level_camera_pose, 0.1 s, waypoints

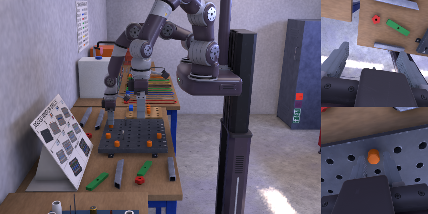R -251 625 1777, 0 100 0, -4 0 100, 34. L -64 391 1235, 0 100 0, -4 0 100, 94. Base. Camera 692, 0 29 96, 100 -2 0
R437656694500600500496500600034 L484598559500600500496500600094 B500500500

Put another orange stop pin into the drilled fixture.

R448648710500600500496500600040
